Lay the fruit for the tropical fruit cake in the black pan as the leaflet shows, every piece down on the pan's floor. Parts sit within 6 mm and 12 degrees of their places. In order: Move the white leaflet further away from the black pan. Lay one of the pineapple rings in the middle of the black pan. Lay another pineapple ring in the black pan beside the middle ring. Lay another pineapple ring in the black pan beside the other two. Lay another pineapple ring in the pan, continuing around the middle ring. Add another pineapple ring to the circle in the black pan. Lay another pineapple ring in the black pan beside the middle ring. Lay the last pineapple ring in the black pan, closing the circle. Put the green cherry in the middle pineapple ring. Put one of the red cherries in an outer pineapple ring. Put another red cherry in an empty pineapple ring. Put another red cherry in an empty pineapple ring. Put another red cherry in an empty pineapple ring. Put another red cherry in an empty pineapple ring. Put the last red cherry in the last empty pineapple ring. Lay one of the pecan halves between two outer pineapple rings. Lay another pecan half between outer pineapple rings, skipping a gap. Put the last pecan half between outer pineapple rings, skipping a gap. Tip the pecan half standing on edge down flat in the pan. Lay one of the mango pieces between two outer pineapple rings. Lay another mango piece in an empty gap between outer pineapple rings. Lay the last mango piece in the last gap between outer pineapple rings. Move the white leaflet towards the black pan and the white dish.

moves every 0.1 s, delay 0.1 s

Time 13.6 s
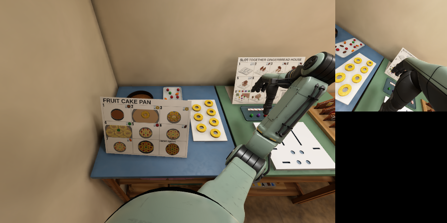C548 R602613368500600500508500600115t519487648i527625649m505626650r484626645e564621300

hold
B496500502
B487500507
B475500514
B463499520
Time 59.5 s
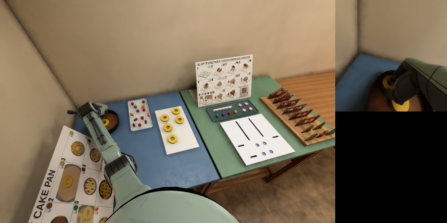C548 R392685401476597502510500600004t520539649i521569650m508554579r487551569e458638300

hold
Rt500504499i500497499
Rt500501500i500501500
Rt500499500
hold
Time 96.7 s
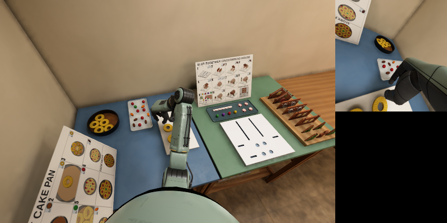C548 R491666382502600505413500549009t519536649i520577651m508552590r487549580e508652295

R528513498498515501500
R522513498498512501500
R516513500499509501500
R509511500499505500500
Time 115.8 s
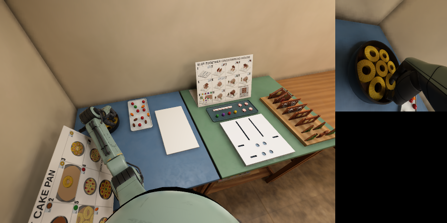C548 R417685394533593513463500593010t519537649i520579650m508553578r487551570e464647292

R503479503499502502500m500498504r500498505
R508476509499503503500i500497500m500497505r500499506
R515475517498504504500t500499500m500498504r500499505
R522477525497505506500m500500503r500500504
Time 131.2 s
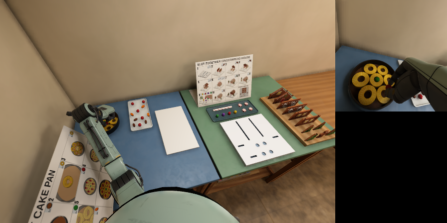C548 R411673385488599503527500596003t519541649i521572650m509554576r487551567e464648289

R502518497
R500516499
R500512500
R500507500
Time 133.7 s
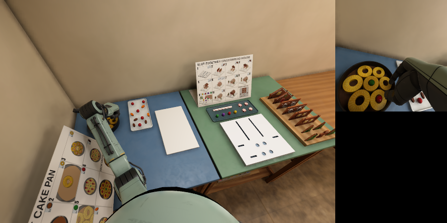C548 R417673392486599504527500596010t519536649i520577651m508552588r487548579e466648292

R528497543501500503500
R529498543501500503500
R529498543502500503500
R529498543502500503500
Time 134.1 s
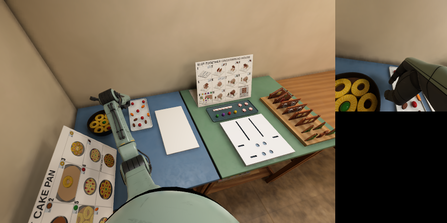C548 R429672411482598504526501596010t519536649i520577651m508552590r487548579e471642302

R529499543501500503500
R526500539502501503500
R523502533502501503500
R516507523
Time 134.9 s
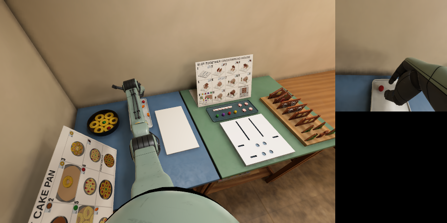C548 R445675434476597506527501596010t519536649i520577651m508552590r487548579e479630318

hold
hold
R495505503t501497500i500502500
R491510506t500496500i499504500
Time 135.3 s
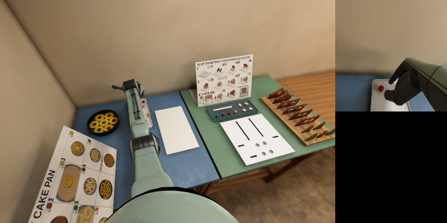C548 R445675434476597506527500596010t519536649i520577651m508552590r487548579e479630318

R489512506i500503500
R490511505
R494511503
R498510501
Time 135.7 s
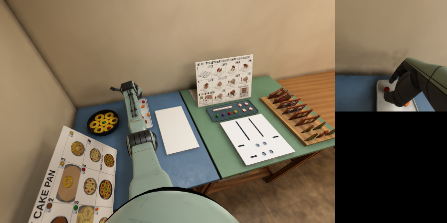C548 R441681437477597506527501596015t519532649i521580650m508552590r487548579e476626321

R500510499
R501507500
R501504500
hold
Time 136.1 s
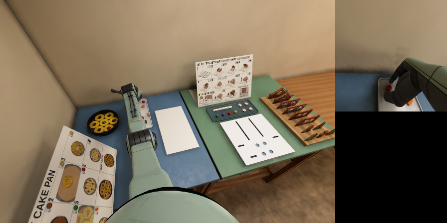C548 R440684437477597506527501596015t519532649i521580650m508552590r487548579e476625321

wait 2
Rt500505500i500495500
Rt500506500i500494500
Rt500506500i500493500
Rt500505500i501493500
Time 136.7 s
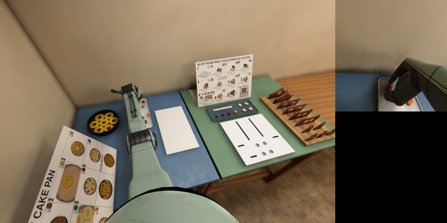C548 R441684437477597506527500596010t519535649i521576651m508552590r487548579e476626321

Rt500504500i501493500
Rt500501500i500497499
Rt501505498i501494497m500500498r500500499
Rt501509497i501491497m500499496r500500496
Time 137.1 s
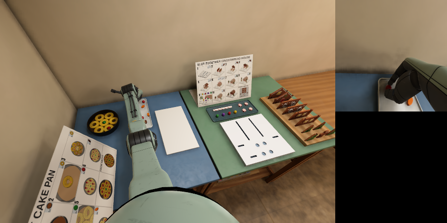C548 R441684437477597506527500596005t519538649i521571651m508552590r487548579e476625321

R500497500t501511497i501491497
R500491500m500500496r500500496
R498486498t501510497i501491497m500500496r500500497
R494481495t500501500i500499500m500500496r500500497
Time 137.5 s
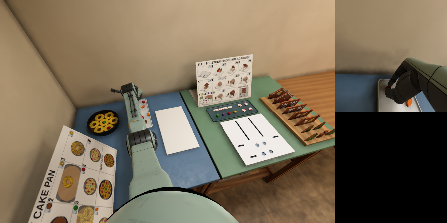C548 R441683437476597506527500596000t520542648i522567649m508551586r487549576e476626321

R486481491t500499500i500499500m500500496r500501497
R475486484t499494502i499506502m500501507r500500507
R466491477t499499502i499502502
R461493473i500501502
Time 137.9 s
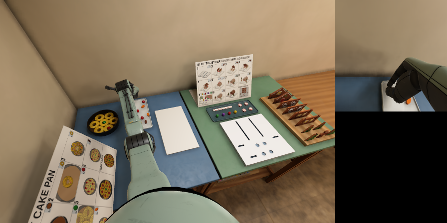C548 R434675433476597506527500596000t520545647i522564649m508552583r487549574e473628318

R458494472t500504500i500496500
R457494471t500506500i500496500
R468496478i500497500
R486498490t500501500
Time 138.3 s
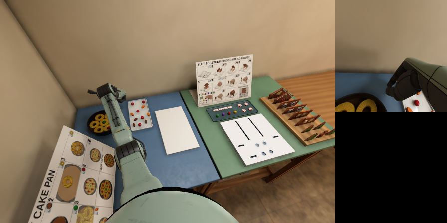C548 R416672420477597507527500596000t519546649i522564651m508553590r487549580e465632311

Rt501505498i501493498m500500499r500500499
R501500501i501494498m500500497r500500497
R504500502500500500500t501504499i501496499
R512500506t500498500i499505501m500500499r500500499
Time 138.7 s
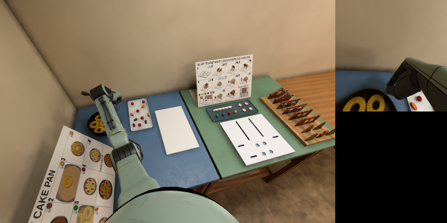C548 R412672418477597506527500596000t519547649i522562650m508553589r487549579e463632310

R523500511t500489500i498515502m500500502r500500502
R533499517t500486500i497518501
R539499520t500488500i498517500
R542499522i499510498
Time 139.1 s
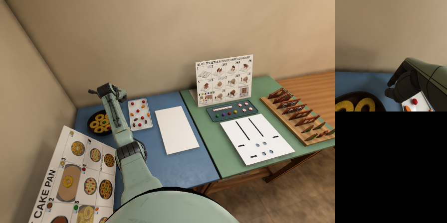C548 R420672421477597507527500596000t519541649i522567652m508553588r487549579e468632312

R541500521i500504499
R537502519i500501499
R530505515
R520509510
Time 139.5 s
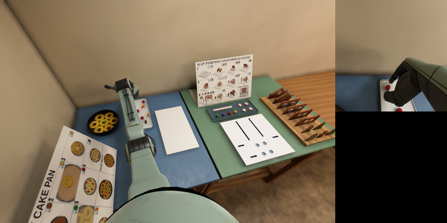C548 R439672431477597506527500596016t519532649i520580650m508553589r487549579e476630317

R510509505
R503505501
hold
R500500500
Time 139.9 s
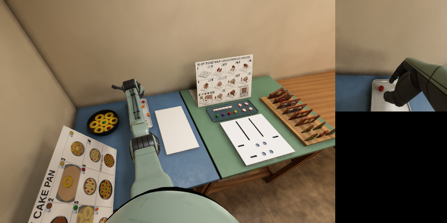C548 R445675434477597506527500596016t519532649i520580650m508553589r487549579e478630318

hold
hold
R496505502
R491511505
R489512506
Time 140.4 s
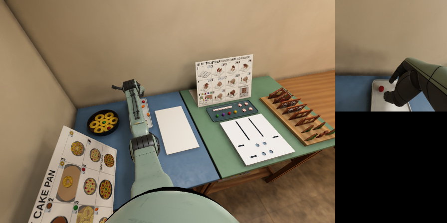C548 R444676435477597506527500596016t519532649i520580650m508553589r487549579e478629318

R490512505
R494512503
R499511501
R501510500
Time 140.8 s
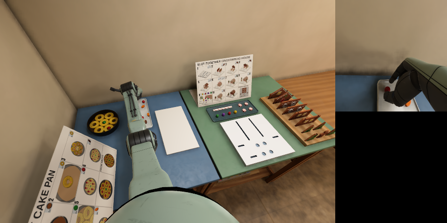C548 R440682437477597506527500596016t519532649i520580650m508553589r487549579e476625321

R501508499
R500503500
hold
hold
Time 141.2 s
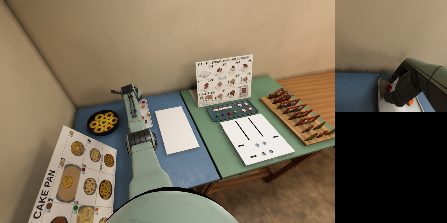C548 R440685437477597506527500596016t519532649i520580650m508553589r487549579e476626321

hold
Rt500505500i500498500
Rt500506500i500496501
Rt500506500
Rt500505500i501495500
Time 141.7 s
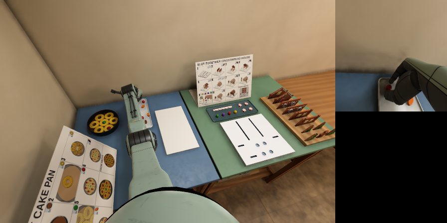C548 R440685437477597507527500596010t519536649i520578651m508553589r487549579e476625321

Rt500505500i501493500
Rt500505500i501493500
Rt500503499i500496499
Rt501507497i501493497m500500498r500500498
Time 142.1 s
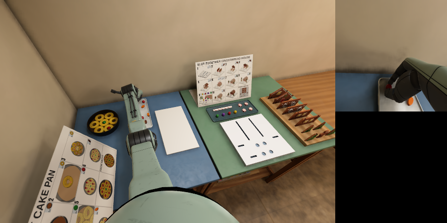C548 R440685437477597507527500596005t519539650i521574652m508553589r487549579e476625321

Rt501511496i502490496m500500496r500500496
hold
R500497500t501511497i501490497m500500496r500500497
R500491500m500500496r500500497
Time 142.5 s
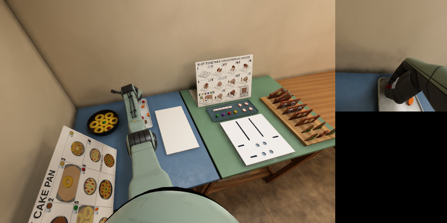C548 R440685437477597506527500596003t520540648i522572650m508553586r487549576e476625321

R498485498m500500496r500500497
R494480496m500500496r500501497
R486480490m500500496r500501497
R476485484
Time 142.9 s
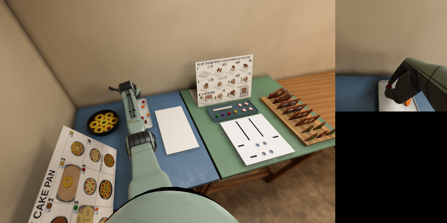C548 R439678436477597507527500596003t520540649i521572650m508553580r487549572e475626320

R466491477m500500497r500501497
R460493473
R458493472m500501498r500501498
R457493471
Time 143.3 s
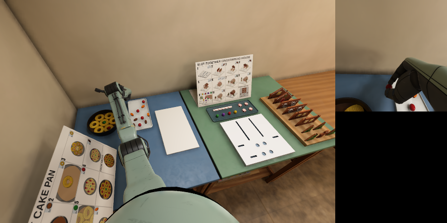C548 R426674427477597507527500596004t520540649i521572650m508553577r487550569e469631314

R458494471
R458494471
R460496472
R463498475
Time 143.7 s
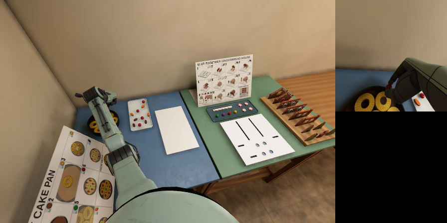C548 R404671412477597507527499596004t520540649i521572650m508554576r487551568e460633308

R472503481
R482508488
R491509494
R497505498
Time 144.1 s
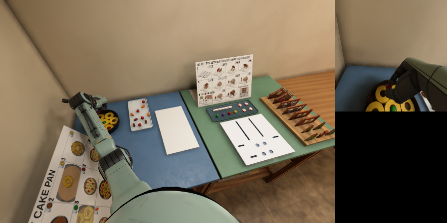C548 R393673405477597507527500596004t520540649i521572650m508554576r487551568e454633304

hold
hold
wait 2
R499507501
R498514501
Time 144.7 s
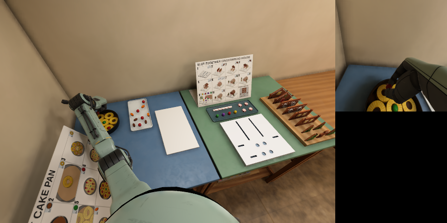C548 R393674405477597507527500596004t520540649i521572650m508554576r487551568e454633303

R498516501
R499515501
R500511500
R500507500
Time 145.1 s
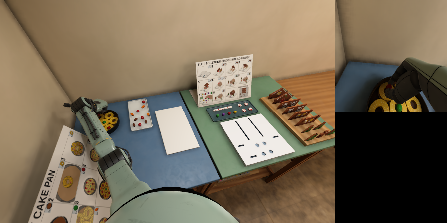C548 R392679405477597506527500596004t520540649i521572650m508554576r487551568e454632303

hold
hold
hold
hold
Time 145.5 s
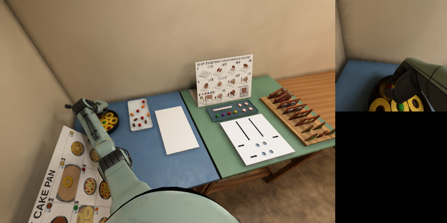C548 R392682405477597507527500596004t520540649i521572650m508554576r487551568e454633303

Rt501506499i501495499
Rt501500500i500499500
Rt500499500i500501500
hold
Rt500499500i500501500
Ri500501500
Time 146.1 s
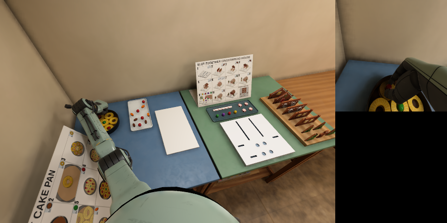C548 R392682405477597507527500596007t520538649i521574650m508554576r487551568e454633303

Rt500497500i500503500
hold
Rm500498504r500498505
Rm500499504r500497507
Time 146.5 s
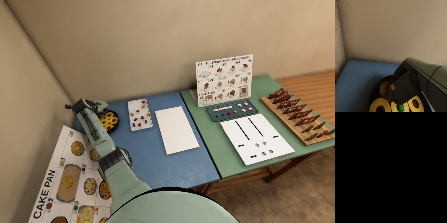C548 R392682405477597507527500596010t520536649i521576650m508554576r487551568e454633303

R501497500m500499509r500498508
R501490500m500501506r500500506
R504484500500499500500m500500503r500500504
R510480499499497498500m499500503r500500503
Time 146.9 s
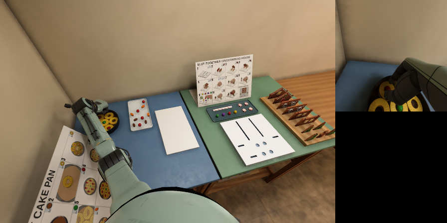C548 R392680405477597507527500596011t520535649i521577650m508553584r487548577e454633303

R521483499499496497500m499500503
R533489500499495497500
R543495500499494496500m500500503
R549498500499494495500
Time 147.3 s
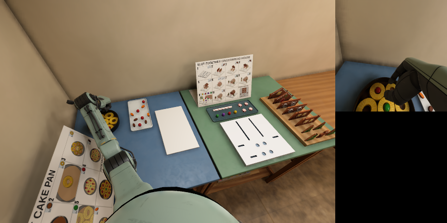C548 R399674405479598505522500597011t520535649i521577650m508553587r487548580e459636303

R551499500499494495500
R551499500499493495500
R551499500499493495500
R551498500499493495500
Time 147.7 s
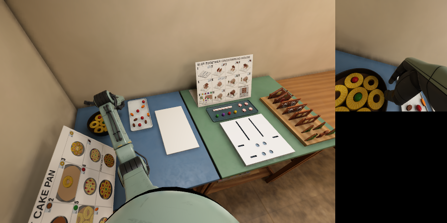C548 R424672404487599502511499599011t520535649i521577650m508552590r487548580e470644300

R551499499499493495500
R551499499499493495500
R548500499499493495500
R543502500500494495500
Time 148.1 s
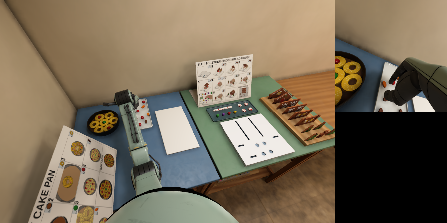C548 R444672404493600500502500600011t520535649i521577650m508552590r487548580e481648299

R533506500500495496500
R522509500500497497500
R512508500
R504504500
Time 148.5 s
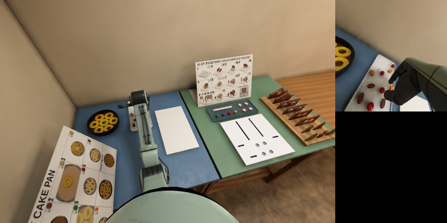C548 R462674404500600500493500600011t520535649i521577650m508552590r487548580e488651297

hold
hold
hold
hold
R495507501t500497500i499503500
